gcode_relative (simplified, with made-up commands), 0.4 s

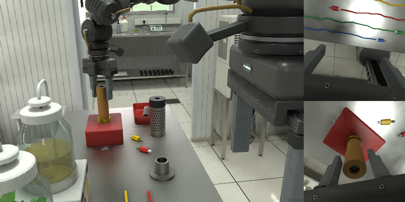R 670 -255 1036, 0 0 -100, -82 57 0, 52. L 435 414 1160, 0 0 -100, 0 -100 0, 110. Base. Camera 559 657 1323, -6 -94 -33, -100 7 -2

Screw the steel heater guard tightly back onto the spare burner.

T1 G91 G1 X-16.4 Y0.0 Z60.7 A-0.1 B-0.1 C3.1 S77.8
